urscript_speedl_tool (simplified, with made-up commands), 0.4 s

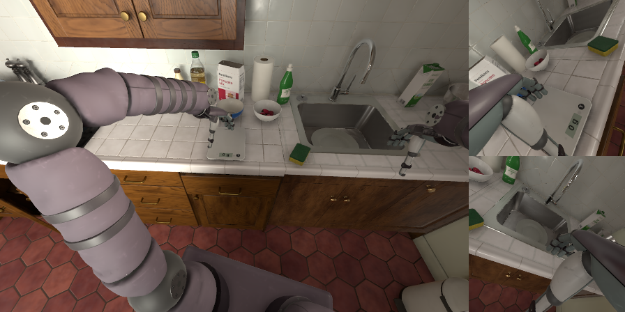R 524 455 397, 0 100 0, 29 0 96, 114, tips 15 -24 137, 21 109 141, 4 109 141, -13 110 136, -28 111 118. L -55 519 564, 7 100 -4, -61 1 -79, 114, tips 15 24 137, 21 -109 141, 4 -109 140, -13 -110 136, -28 -111 118. Camera 643, 0 75 66, 100 0 0

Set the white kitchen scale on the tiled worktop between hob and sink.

right: speedl(in_tool([-0.001, 0.000, 0.000, 0.00, 0.00, 0.00]), a=5)
right: rq_move(0)
right: set_thumb([0.000, 0.000, 0.000])
right: set_index([0.000, 0.000, 0.000])
right: set_middle([0.000, 0.000, 0.000])
right: set_ring([0.000, 0.000, 0.000])
right: set_little([0.000, 0.000, 0.000])
left: speedl(in_tool([0.114, -0.113, 0.151, -0.01, 0.04, 0.24]), a=5)
left: rq_move(0)
left: set_thumb([0.000, 0.000, 0.000])
left: set_index([0.000, 0.000, 0.000])
left: set_middle([0.000, 0.000, 0.000])
left: set_ring([0.000, 0.000, 0.000])
left: set_little([0.000, 0.000, 0.000])
